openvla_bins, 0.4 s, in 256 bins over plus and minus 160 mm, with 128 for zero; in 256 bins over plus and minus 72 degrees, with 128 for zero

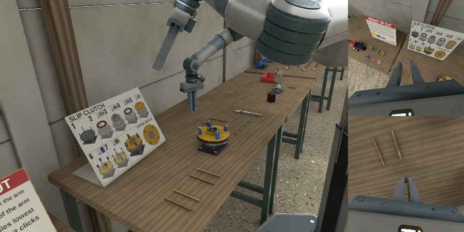R 105 -36 1500, 5 92 39, -87 23 -43, 12. L -46 -154 781, -43 82 38, 7 -39 92, 28. Base. Camera 628, -5 -92 -39

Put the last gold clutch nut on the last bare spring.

122 135 59 127 102 117 1 128 128 128 128 128 128 55 128 128 128
